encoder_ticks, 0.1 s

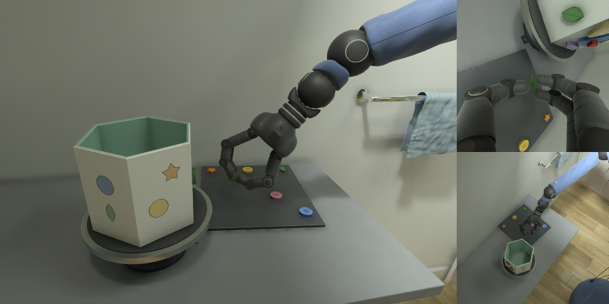R joints 80 54 -109 103 -27 2 97, 790 -178 98, 27 59 -76, 71 42 57, 7, tips 0 -17 159, 15 13 160, -15 13 160. Torso joints 826. Camera 346 128 408, 76 -50 -42, -54 -84 2
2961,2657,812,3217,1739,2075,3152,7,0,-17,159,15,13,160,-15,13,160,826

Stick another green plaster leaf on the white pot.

2875,2715,836,3250,1937,2137,3175,0,0,-13,157,15,9,158,-15,9,158,821
